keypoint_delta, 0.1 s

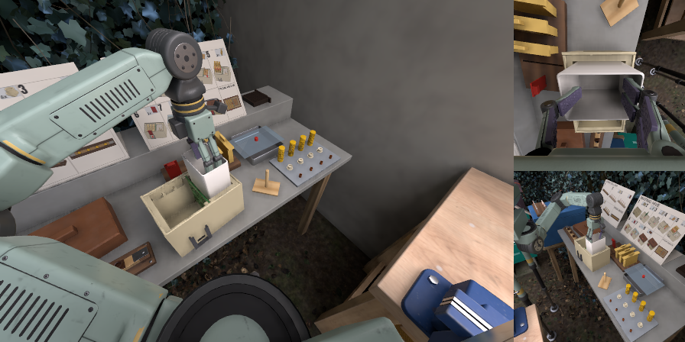R -137 339 355, 1 100 -2, 68 -2 -73, 75. Base. Camera 548, 0 73 69, 100 0 0

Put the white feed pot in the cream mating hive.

R500539499497500503503500497 B500500500
